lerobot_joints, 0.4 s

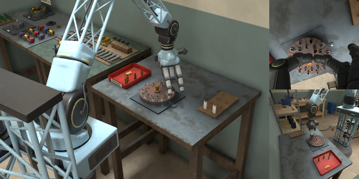R joints -12 44 -12 99 12 40 122, 747 32 921, -2 -2 -100, -62 -78 2, 0, tips 0 -15 156, 30 102 172, 0 8 156, -30 105 172. Torso joints 559. Camera -485 -715 1814, 66 52 -54, 58 -81 -7
{"j1.pos": -11.9, "j2.pos": 43.8, "j3.pos": -12.2, "j4.pos": 98.7, "j5.pos": 11.8, "j6.pos": 39.7, "j7.pos": 122.4, "grip.pos": 0, "thumb_x.pos": 0.0, "thumb_y.pos": -15.0, "thumb_z.pos": 155.5, "index_x.pos": 30.3, "index_y.pos": 102.4, "index_z.pos": 172.4, "middle_x.pos": 0.0, "middle_y.pos": 7.6, "middle_z.pos": 156.0, "ring_x.pos": -30.3, "ring_y.pos": 104.7, "ring_z.pos": 171.8, "t1.pos": 559.1}

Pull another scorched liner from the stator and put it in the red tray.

{"j1.pos": -13.6, "j2.pos": 45.2, "j3.pos": -14.3, "j4.pos": 97.8, "j5.pos": 10.8, "j6.pos": 41.4, "j7.pos": 125.2, "grip.pos": 16, "thumb_x.pos": 0.0, "thumb_y.pos": -25.0, "thumb_z.pos": 157.6, "index_x.pos": 30.3, "index_y.pos": 123.9, "index_z.pos": 156.8, "middle_x.pos": 0.0, "middle_y.pos": 22.5, "middle_z.pos": 160.3, "ring_x.pos": -30.3, "ring_y.pos": 124.8, "ring_z.pos": 156.4, "t1.pos": 559.1}
